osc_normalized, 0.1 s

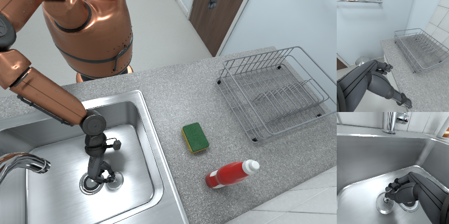R 476 -576 79, 58 3 -81, -14 -98 -13, 0, tips 12 33 105, 20 45 106, 6 46 106, -8 34 55. L 511 56 410, 30 -69 -66, -66 -65 37, 81, tips 13 10 103, 18 -89 104, 3 -89 105, -11 -90 102. Camera 614 -608 738, -9 49 -87, 90 41 14

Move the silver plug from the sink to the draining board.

[-0.019, 0.008, -0.017, 0.000, 0.000, 0.000, 0.29, 0.000, -0.022, 0.000, 0.000, 0.007, 0.000, 0.002, 0.032, 0.002, 0.000, 0.000, 0.000, 0.000, 0.000, 0.000, 0.000, 0.000, 0.000, -1.00, 0.000, 0.000, 0.000, 0.000, 0.000, 0.000, 0.000, 0.000, 0.000, 0.000, 0.000, 0.000]
